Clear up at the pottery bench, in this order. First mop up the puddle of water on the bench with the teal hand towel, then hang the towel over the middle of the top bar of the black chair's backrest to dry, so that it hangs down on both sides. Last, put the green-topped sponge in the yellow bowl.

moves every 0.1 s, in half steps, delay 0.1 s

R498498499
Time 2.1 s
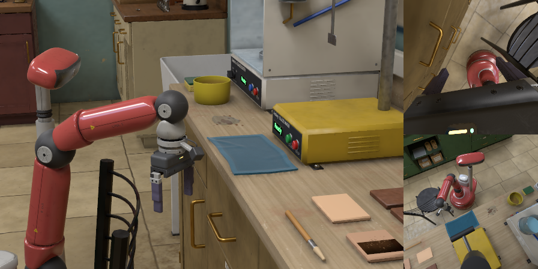C517 R481657618500600500445500417110e406632647

R498494499
R498482499e500484500
R497466501e499464502
R497452501e500456500
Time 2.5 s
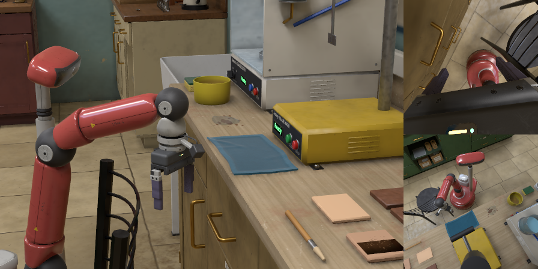C517 R481655618500600500445500417110e407631647

R498446499e504458497
R496448498e504458497
R496454498e501458498
R498458499e500458500
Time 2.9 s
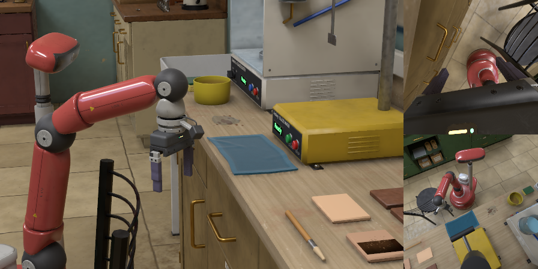C517 R481644618500600500445500417110e407622646

R498460499e500458500
R497458501e499458502
R497464501e496458503
R497478501e494466503
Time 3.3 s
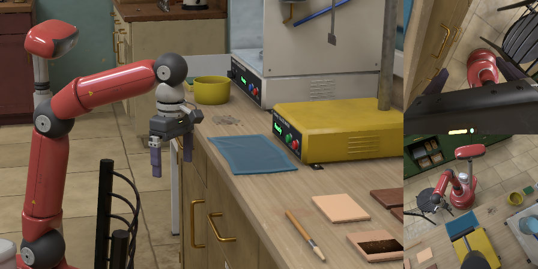C517 R481635618500600500445500417110e407613647

hold
hold
hold
hold
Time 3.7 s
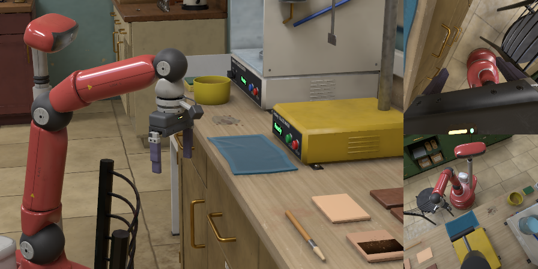C517 R481633618500600500445500417110e406608647

R498498499
R508496511499494497493
R523492533499484490500
R538488555499476486490
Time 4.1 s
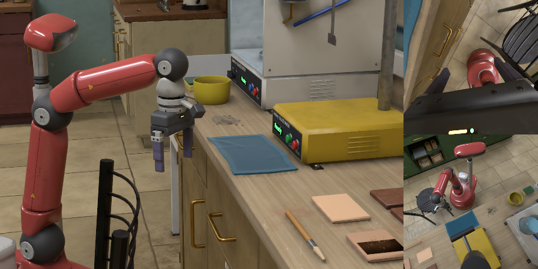C517 R483633620501600500448500415103e407608647

R546484569498470483500
R552484575496466482491
R554484576497466480500
R552484575497466480490
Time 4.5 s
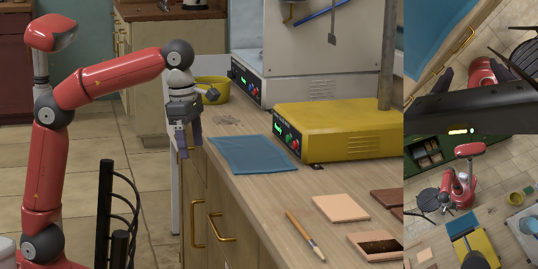C517 R494630635514599499469504405084e407608649

R552482575497466480500
R552482576497468480490
R552482576497468480500
R552482576497466480490
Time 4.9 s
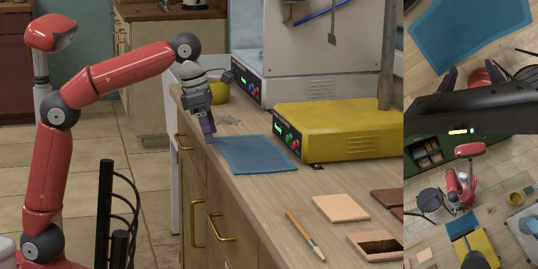C517 R506627652528596502494504400064e410609650

R552482576497466480500
R546484569498470483495
R538486555499476486500
R524490536499484490500
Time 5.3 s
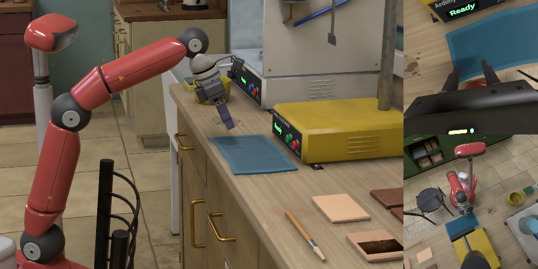C517 R517624668539592508518501402049e417610651

R507494516
hold
hold
hold
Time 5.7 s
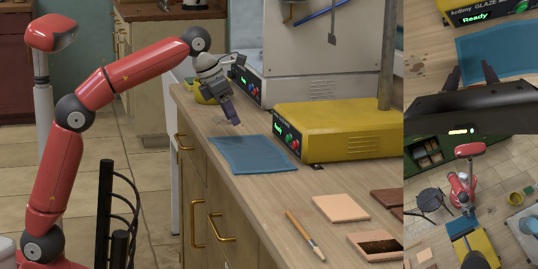C517 R519623671541591510523500403049e419611652

hold
R496498498
hold
R496496498
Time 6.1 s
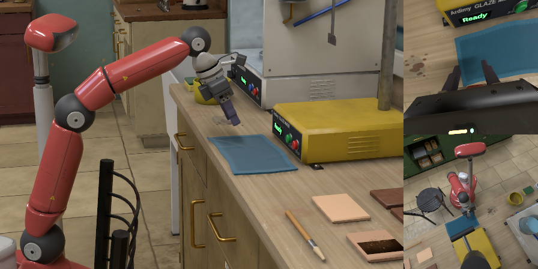C517 R519623671541591510523500403049e419611652

hold
hold
R504510502502498492500
R511522504504498484500
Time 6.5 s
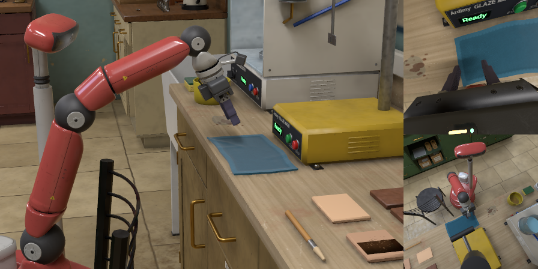C517 R519623671542590510523500403049e419611652

R514530503505498478500
R519534503506500473500
R515534502505500478500
R509532500503500486500
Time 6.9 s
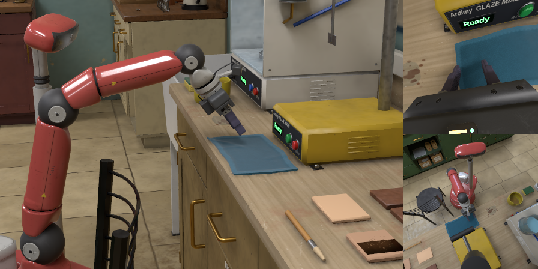C517 R523630672556582513524500403049e409608653

R503528499502500492500
R497522501
hold
R496504500500500500490
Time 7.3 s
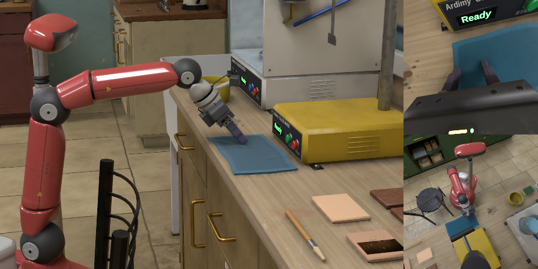C517 R524635672560578515524500403049e404608654

R496504498499500502490
R494504499499500502490
R496504498499500502490
R495504497501500503490
